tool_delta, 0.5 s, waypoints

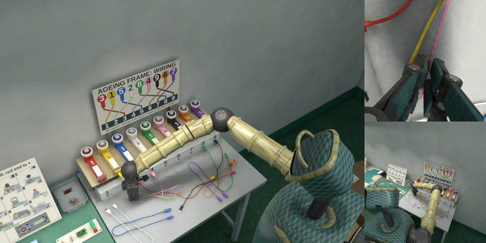R -217 1425 954, -2 100 5, 17 5 -98, 8. Camera 1464, 1 68 73, 100 -2 0

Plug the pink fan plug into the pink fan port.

R562534428513505541492
